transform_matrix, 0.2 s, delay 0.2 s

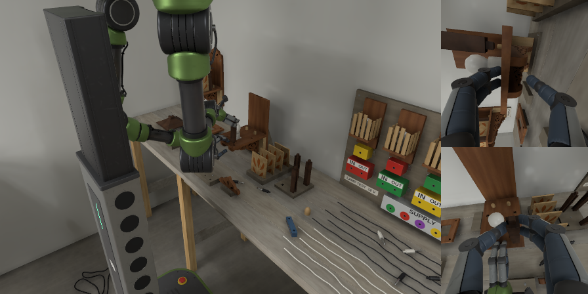R 501 143 1064, 81 0 -59, -2 -100 -3, 13, tips 0 -17 144, 12 13 146, -12 13 146. L 492 199 914, 99 -1 -14, -14 0 -99, 40, tips 0 29 146, 12 -28 147, -12 -28 146. Base. Camera -337 -934 1711, 50 71 -50, 81 -59 -3
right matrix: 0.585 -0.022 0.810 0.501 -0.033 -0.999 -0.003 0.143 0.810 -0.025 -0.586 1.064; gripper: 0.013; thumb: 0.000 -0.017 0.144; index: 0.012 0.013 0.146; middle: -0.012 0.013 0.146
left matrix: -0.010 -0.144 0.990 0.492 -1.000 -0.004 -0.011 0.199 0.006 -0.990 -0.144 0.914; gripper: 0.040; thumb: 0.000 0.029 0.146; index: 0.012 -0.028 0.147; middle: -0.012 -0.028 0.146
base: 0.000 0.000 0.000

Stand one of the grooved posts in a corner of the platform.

right matrix: 0.580 -0.058 0.813 0.502 -0.032 -0.998 -0.048 0.144 0.814 0.001 -0.580 1.054; gripper: 0.000; thumb: 0.000 0.009 0.131; index: 0.012 -0.011 0.134; middle: -0.012 -0.010 0.135
left matrix: -0.010 -0.167 0.986 0.489 -1.000 -0.002 -0.010 0.199 0.003 -0.986 -0.167 0.905; gripper: 0.025; index: 0.012 -0.011 0.143; middle: -0.012 -0.010 0.142
